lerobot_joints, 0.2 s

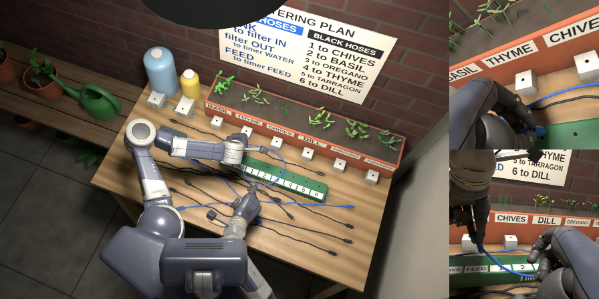R joints -36 11 -37 107 -51 -75 88, 385 144 962, 48 47 -74, 88 -23 42, 26, tips 16 19 107, 16 75 108, 6 43 75, -10 40 66, -21 39 60. L joints 51 97 -107 103 57 -68 101, 523 245 946, 1 -13 -99, -82 -58 7, 0, tips 15 -40 124, 24 -55 125, 6 -47 124, -10 -42 60, -22 -40 55. Torso joints 590. Base. Camera -24 -114 2372, 33 27 -91, 61 -79 -2
{"right_j1.pos": -35.7, "right_j2.pos": 11.1, "right_j3.pos": -37.1, "right_j4.pos": 107.0, "right_j5.pos": -51.1, "right_j6.pos": -74.6, "right_j7.pos": 88.1, "right_grip.pos": 27, "right_thumb_x.pos": 16.4, "right_thumb_y.pos": 18.6, "right_thumb_z.pos": 106.6, "right_index_x.pos": 16.5, "right_index_y.pos": 75.3, "right_index_z.pos": 107.8, "right_middle_x.pos": 6.4, "right_middle_y.pos": 43.4, "right_middle_z.pos": 74.7, "right_ring_x.pos": -9.7, "right_ring_y.pos": 40.4, "right_ring_z.pos": 65.7, "right_little_x.pos": -21.0, "right_little_y.pos": 38.6, "right_little_z.pos": 59.6, "left_j1.pos": 50.5, "left_j2.pos": 96.9, "left_j3.pos": -106.9, "left_j4.pos": 103.1, "left_j5.pos": 57.4, "left_j6.pos": -68.0, "left_j7.pos": 101.1, "left_grip.pos": 0, "left_thumb_x.pos": 15.4, "left_thumb_y.pos": -39.6, "left_thumb_z.pos": 123.5, "left_index_x.pos": 23.5, "left_index_y.pos": -54.8, "left_index_z.pos": 125.1, "left_middle_x.pos": 5.7, "left_middle_y.pos": -47.3, "left_middle_z.pos": 124.2, "left_ring_x.pos": -9.9, "left_ring_y.pos": -41.6, "left_ring_z.pos": 60.4, "left_little_x.pos": -21.6, "left_little_y.pos": -40.3, "left_little_z.pos": 54.7, "t1.pos": 590.4, "forward.pos": 0.0, "left.pos": 0.0, "turn_left.pos": 0.0}

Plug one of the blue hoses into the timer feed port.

{"right_j1.pos": -35.8, "right_j2.pos": 11.3, "right_j3.pos": -37.1, "right_j4.pos": 107.3, "right_j5.pos": -51.1, "right_j6.pos": -74.9, "right_j7.pos": 87.7, "right_grip.pos": 27, "right_thumb_x.pos": 15.9, "right_thumb_y.pos": 18.4, "right_thumb_z.pos": 106.6, "right_index_x.pos": 16.5, "right_index_y.pos": 75.4, "right_index_z.pos": 107.8, "right_middle_x.pos": 6.4, "right_middle_y.pos": 43.3, "right_middle_z.pos": 74.6, "right_ring_x.pos": -9.8, "right_ring_y.pos": 40.4, "right_ring_z.pos": 65.8, "right_little_x.pos": -20.8, "right_little_y.pos": 38.7, "right_little_z.pos": 59.6, "left_j1.pos": 50.2, "left_j2.pos": 96.6, "left_j3.pos": -107.5, "left_j4.pos": 103.0, "left_j5.pos": 56.8, "left_j6.pos": -67.8, "left_j7.pos": 101.6, "left_grip.pos": 0, "left_thumb_x.pos": 15.5, "left_thumb_y.pos": -41.7, "left_thumb_z.pos": 122.9, "left_index_x.pos": 22.9, "left_index_y.pos": -53.7, "left_index_z.pos": 124.9, "left_middle_x.pos": 5.5, "left_middle_y.pos": -47.3, "left_middle_z.pos": 124.1, "left_ring_x.pos": -10.1, "left_ring_y.pos": -41.8, "left_ring_z.pos": 59.7, "left_little_x.pos": -20.6, "left_little_y.pos": -40.1, "left_little_z.pos": 54.0, "t1.pos": 589.0, "forward.pos": 0.0, "left.pos": 0.0, "turn_left.pos": 0.0}
